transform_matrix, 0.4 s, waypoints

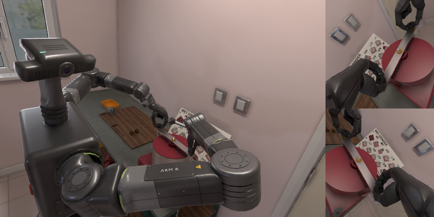R 492 -116 289, -1 0 -100, 88 48 -1, 23, tips 15 27 124, 25 64 125, 6 66 125, -10 41 57, -21 41 52. L 490 136 290, 1 0 -100, -86 51 -1, 23, tips 15 -28 124, 25 -65 126, 6 -68 125, -10 -41 57, -22 -41 52. Base. Camera -61 -550 812, 58 70 -43, 79 -60 8
right matrix: -0.475 0.880 -0.007 0.492 0.880 0.475 -0.001 -0.116 0.003 -0.006 -1.000 0.289; gripper: 0.023; thumb: 0.015 0.027 0.124; index: 0.025 0.064 0.125; middle: 0.006 0.066 0.125; ring: -0.010 0.041 0.057; little: -0.021 0.041 0.052
left matrix: -0.510 -0.860 0.005 0.490 -0.860 0.510 -0.004 0.136 0.001 -0.006 -1.000 0.290; gripper: 0.023; thumb: 0.015 -0.028 0.124; index: 0.025 -0.065 0.126; middle: 0.006 -0.068 0.125; ring: -0.010 -0.041 0.057; little: -0.022 -0.041 0.052
base: 0.000 0.000 0.000

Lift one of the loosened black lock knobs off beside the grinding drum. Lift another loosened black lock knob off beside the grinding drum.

right matrix: -0.891 0.454 -0.005 0.492 0.454 0.891 -0.001 -0.116 0.004 -0.003 -1.000 0.289; gripper: 0.008; thumb: 0.017 0.048 0.117; index: 0.022 0.052 0.121; middle: 0.006 0.056 0.121; ring: -0.010 0.043 0.056; little: -0.021 0.041 0.051
left matrix: 0.072 -0.997 0.001 0.491 -0.997 -0.072 -0.003 0.137 0.003 -0.001 -1.000 0.291; gripper: 0.008; thumb: 0.017 -0.050 0.117; index: 0.022 -0.053 0.122; middle: 0.005 -0.056 0.121; ring: -0.010 -0.042 0.056; little: -0.021 -0.041 0.052
